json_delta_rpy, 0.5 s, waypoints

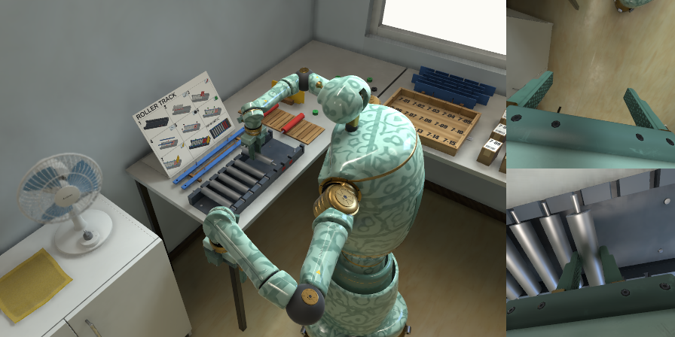R 496 -145 882, -1 0 -100, -31 -95 0, 29. L 362 443 967, 1 -1 -100, -97 25 -1, 110. Base. Camera 5 1026 1998, 29 -67 -69, -93 -35 -5

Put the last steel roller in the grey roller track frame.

{"right": {"position": {"x": 1.2, "y": -0.4, "z": -10.2}, "rotation": {"roll": 0.0, "pitch": 0.0, "yaw": -0.1}, "grip": 0.00}, "left": {"position": {"x": -0.4, "y": -0.3, "z": 0.2}}, "base": {"forward": 0.2, "left": 0.0, "turn_left": 0.0}}
